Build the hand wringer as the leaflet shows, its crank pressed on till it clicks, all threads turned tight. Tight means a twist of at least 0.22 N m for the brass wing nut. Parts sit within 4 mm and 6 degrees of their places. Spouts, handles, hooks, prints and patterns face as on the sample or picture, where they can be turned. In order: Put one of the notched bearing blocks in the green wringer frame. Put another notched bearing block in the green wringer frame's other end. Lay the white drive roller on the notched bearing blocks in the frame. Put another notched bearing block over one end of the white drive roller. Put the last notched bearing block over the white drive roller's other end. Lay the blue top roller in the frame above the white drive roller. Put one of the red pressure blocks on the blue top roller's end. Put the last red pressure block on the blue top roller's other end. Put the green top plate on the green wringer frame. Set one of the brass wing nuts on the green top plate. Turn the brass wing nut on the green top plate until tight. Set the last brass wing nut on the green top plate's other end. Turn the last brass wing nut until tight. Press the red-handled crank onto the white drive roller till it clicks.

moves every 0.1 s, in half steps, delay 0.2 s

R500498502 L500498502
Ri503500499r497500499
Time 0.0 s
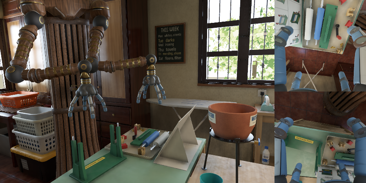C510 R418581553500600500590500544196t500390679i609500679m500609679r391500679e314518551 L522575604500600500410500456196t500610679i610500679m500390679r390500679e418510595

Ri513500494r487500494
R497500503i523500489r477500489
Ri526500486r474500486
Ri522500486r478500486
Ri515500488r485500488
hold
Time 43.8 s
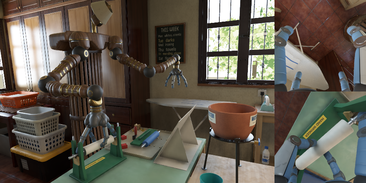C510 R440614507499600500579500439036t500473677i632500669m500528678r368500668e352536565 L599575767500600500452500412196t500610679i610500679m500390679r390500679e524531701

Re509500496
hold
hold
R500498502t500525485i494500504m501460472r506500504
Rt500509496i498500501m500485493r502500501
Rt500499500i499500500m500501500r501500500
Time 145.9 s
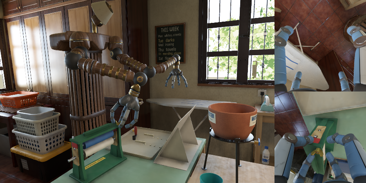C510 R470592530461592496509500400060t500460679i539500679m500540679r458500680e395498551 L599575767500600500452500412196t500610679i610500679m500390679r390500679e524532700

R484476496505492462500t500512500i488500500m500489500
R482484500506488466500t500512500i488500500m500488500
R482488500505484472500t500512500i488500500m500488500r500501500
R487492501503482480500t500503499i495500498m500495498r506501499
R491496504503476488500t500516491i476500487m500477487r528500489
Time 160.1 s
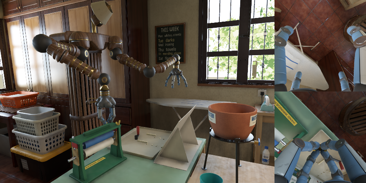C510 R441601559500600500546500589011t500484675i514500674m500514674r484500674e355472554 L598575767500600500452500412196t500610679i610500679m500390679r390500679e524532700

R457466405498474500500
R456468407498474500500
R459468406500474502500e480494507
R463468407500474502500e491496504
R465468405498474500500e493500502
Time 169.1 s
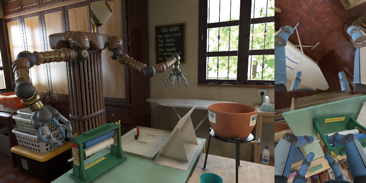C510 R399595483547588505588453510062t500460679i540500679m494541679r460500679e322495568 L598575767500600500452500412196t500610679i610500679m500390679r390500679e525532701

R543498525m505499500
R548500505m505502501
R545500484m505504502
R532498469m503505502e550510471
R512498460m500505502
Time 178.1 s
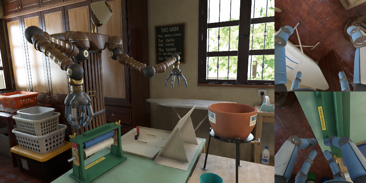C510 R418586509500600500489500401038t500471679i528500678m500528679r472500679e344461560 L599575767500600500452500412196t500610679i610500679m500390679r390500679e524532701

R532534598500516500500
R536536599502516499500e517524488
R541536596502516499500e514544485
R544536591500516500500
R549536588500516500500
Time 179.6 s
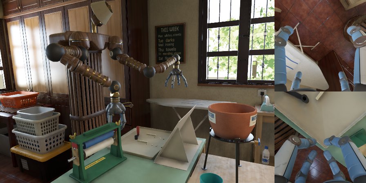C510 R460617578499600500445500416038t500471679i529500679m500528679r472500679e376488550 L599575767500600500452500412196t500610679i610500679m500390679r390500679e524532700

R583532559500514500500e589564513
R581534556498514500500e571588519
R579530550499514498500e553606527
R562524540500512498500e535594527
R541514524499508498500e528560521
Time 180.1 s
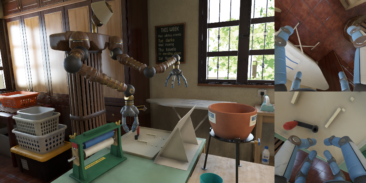C510 R485628595499600500433499426038t500471679i529500679m500528679r472500679e401512554 L599575767500600500452500412196t500610679i610500679m500390679r390500679e524532700

R520506513e518526510
hold
hold
hold
hold
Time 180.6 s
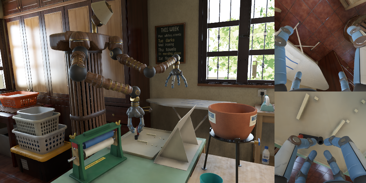C510 R491630598500600500430500428038t500471679i529500679m500528679r472500679e404519556 L599575767500600500452500412196t500610679i610500679m500390679r390500679e524532700

hold
R498500501
hold
hold
R498498501
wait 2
R498516501
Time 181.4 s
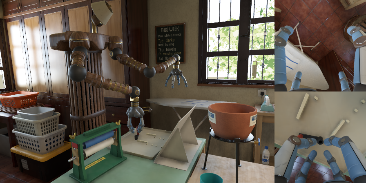C510 R491630598500600500430500428038t500471679i529500679m500528679r472500679e404519556 L599575767500600500452500412196t500610679i610500679m500390679r390500679e524532700

R498534501502500500500
R498544501e500548516
R500542502t500502500i498500500m500497500r502500500e493556519
R498534501t500505500i496500500m500495500r505500500e496546518
R498522501
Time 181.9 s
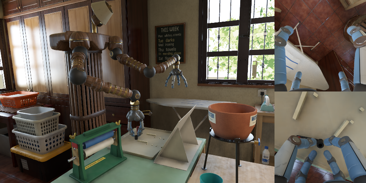C510 R491639598500600501430500428037t500471679i528500679m500528679r472500679e403528559 L599575767500600500452500412196t500610679i610500679m500390679r390500679e524532700

Rt500501500i499500500m500498500r501500500
Rt500503498i494500497m500493497r506500497
Rt500502500i498500500m500497500r502500500
R498500501t500504501i497500501m500495501r504500501
Rm500497501
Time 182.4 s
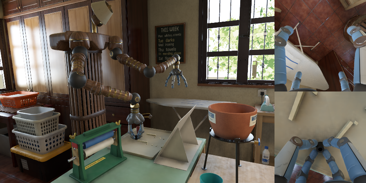C510 R491642598500600500430500428025t500477678i522500677m500521678r478500677e402531560 L599575767500600500452500412196t500610679i610500679m500390679r390500679e524532700

Rt500504500i496500500m500495500r504500500
Rt500505500i495500500m500499499r506500500
Rt500503500i495500500r506500500
Rt500502498i497500498m500494497r503500498
Rt500505496i491500494m500487494r508499494
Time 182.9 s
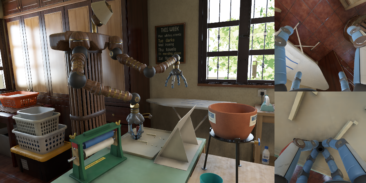C510 R491642598500600501430500428020t500481680i521500680m500521680r481500680e402531560 L599575767500600500452500412196t500610679i610500679m500390679r390500679e524532700

Rt500509494i486500491m500482491r513499491
R500498502t500509496i487501493m500485493r513500493
R500494502
R500474502
R498450501500498500500t500509495m500485492r513501493
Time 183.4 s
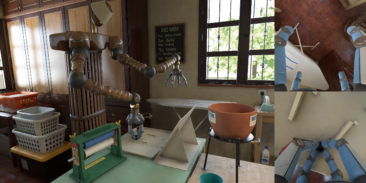C510 R491642598500600501430500428018t500481678i520500678m500518679r482500678e402531560 L599575767500600500452500412196t500610679i610500679m500390679r390500679e524532700

R498424501503492497500e490458481
R498404501508484494500r514502492e479446476
R498404500511474490500t500510495i487500493m501485492r515502492e468448478
R498414500513470487500m502485492e463456483
R498428500513468487500
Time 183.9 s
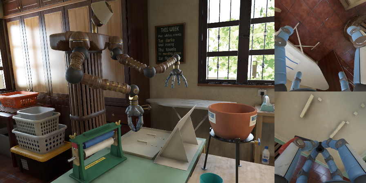C510 R491622598504600505440506421017t500481679i519500678m499518679r482499679e396519555 L599575767500600500452500412196t500610679i610500679m500390679r390500679e524532700

R498438500514468485500
R498446501514468485500
R498450500512470484500
R498454500510470482500e464490497
R498456501510470482500e464490497
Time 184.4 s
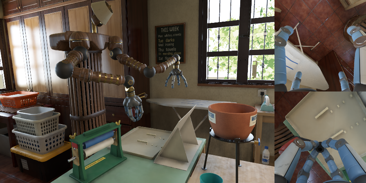C510 R491606598515597519468523408017t500481679i519500678m500518679r482499679e383513553 L599575767500600500452500412196t500610679i610500679m500390679r390500679e524532700

R498456501509470480500
R498456500509470480500
R498456500509472480500
R498456500507472479500
R498456501506472477500
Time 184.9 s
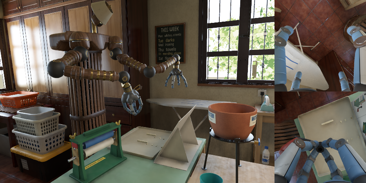C510 R491594598525591532500534406017t500481679i519500678m500518679r482499679e372512553 L599575767500600500452500412196t500610679i610500679m500390679r390500679e524532700

R498456501506472477500
R498456501506472477500e473516508
R498456501504472474500e477518509
R498458501504474474500e477524511
R498458501504476474500
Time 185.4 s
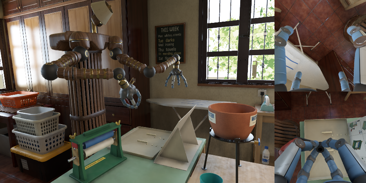C510 R491583598534583543529534411017t500481679i519500678m500518679r482500679e364515555 L599575767500600500452500412196t500610679i610500679m500390679r390500679e524532700

R500458502504476474500
R498460501502478474500
R500468502501484480500
R500478502501488488500
R499488504501494494500
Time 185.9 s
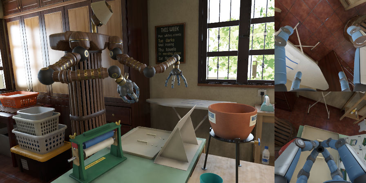C510 R491572598543573554555526421017t500481679i519499678m500518679r482500679e356523559 L599575767500600500452500412196t500610679i610500679m500390679r390500679e524532700

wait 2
R499498504500500500500
hold
B500497500
B500491500
B501485500
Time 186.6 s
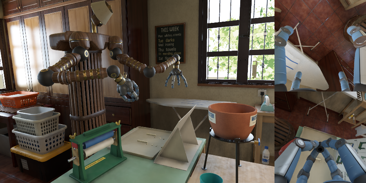C510 R491570598544571556560524423017t500481679i519499678m500518679r482500679e355525560 L599575767500600500452500412196t500610679i610500679m500390679r390500679e524532700

Rt500511494i488500494r515502491 B501479500
B501473500
B501467500
B501462499
B501457499
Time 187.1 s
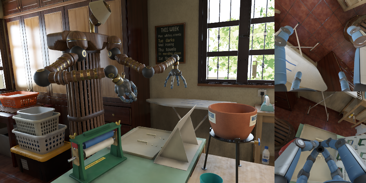C510 R487570590543571555559524423017t500481679i519499678m500518679r482500678e351525552 L595575760500600499452499412196t500610679i610500679m500390679r390500679e520532693

B502453500
B502449500
B502446499
B502443499
Ri487501493r514501492 B502440499
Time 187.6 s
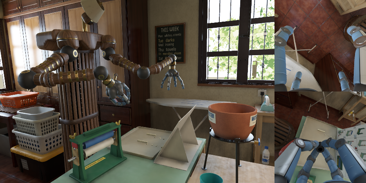C510 R473570566544571555559524423017t500481679i520499678m501518679r483500678e336525525 L581575735500600500452500412196t500610679i610500679m500390679r390500679e505532666

B502438499
B502437499
B502437500
B502438500
B502439499
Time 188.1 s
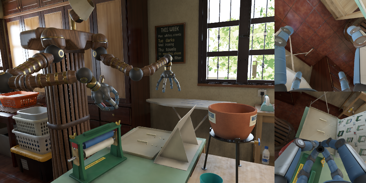C510 R458570540544571555559524423017t500481679i520499678m501518679r482500678e322525502 L567575708500600500452500412196t500610679i610500679m500390679r390500679e492532642

Ri487502493m500486493r514500492 B502440499
B502441499
B502444499
B502447499
B502451500
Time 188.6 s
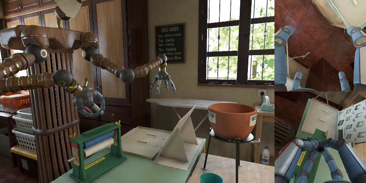C510 R440570508544571555559524423017t500481679i519500678m500518679r482500678e303525468 L549575676500600500452500412196t500610679i610500679m500390679r390500679e473532607

B501455500
B501460500
B501465499
B501471499
B501476500
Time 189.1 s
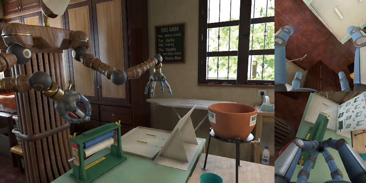C510 R428570487544571555559524423017t500481679i519500678m500518679r482500678e293525450 L538575656500600500452500412196t500610679i610500679m500390679r390500679e463532590

B501482500
B501488500
B500494500
hold
hold
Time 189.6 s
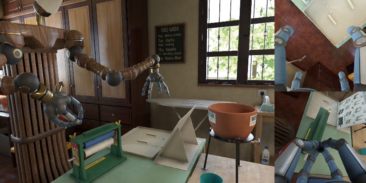C510 R422570477544571555559524423017t500481679i519500678m500518679r482500678e287525440 L532575645500600500451500413196t500610679i610500679m500390679r390500679e457532579

hold
hold
hold
R494502499499496494500
R491504496499490485500
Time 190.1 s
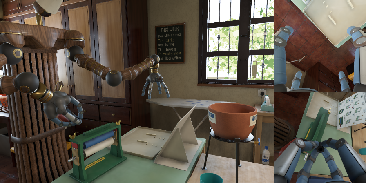C510 R422570477544571555559524423017t500481679i519500678m500518679r482500678e287525440 L532575645500600500452500413196t500610679i610500679m500390679r390500679e457532579

R485508492499484479500
R482512490500480473500
R480514487499480471500
R481516485497480468500 L499500504
R483516486497480468500
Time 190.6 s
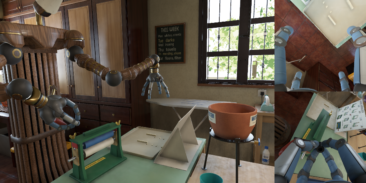C510 R419572474549563561571511431017t500481679i519500678m500518679r482500678e281537447 L532575645500600500452500413196t500610679i610500679m500390679r390500679e457532579

R482518488497482468500e494548532
R482520488497482468500
R482520488497484468500
R482520488496486466500
R482522490494486466500
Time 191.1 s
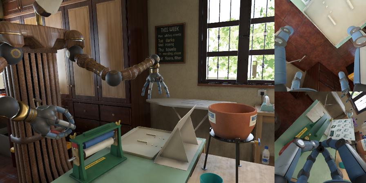C510 R415577470555548569582486445017t500481679i519500678m500518679r482500678e277552457 L532575645500600500452500413196t500610679i610500679m500390679r390500679e457532579

R482524488494486466500
R484526488496486466500e514536528
R484530488496488466500e516534527
R484532488494490466500e518536529
R484534490494492466500e520536529
